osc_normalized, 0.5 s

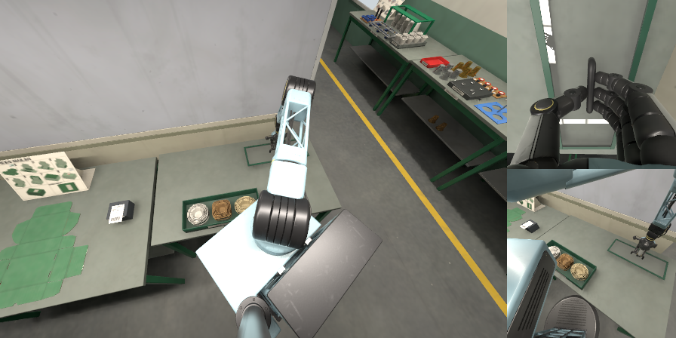R 549 -576 62, 1 0 -100, 86 -50 1, 8, tips 0 -18 175, 30 13 177, 0 13 177, -30 13 177. Base. Camera -7 156 1184, 40 -35 -85, -66 -75 0

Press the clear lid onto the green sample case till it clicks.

[-0.038, 0.195, 0.547, 0.000, 0.000, 0.000, 1.00, 0.000, 0.000, 0.000, 0.000, 0.000, 0.000, 0.000, 0.000, 0.000, 0.000, 0.000, 0.000, 0.000, 0.000, 0.000]
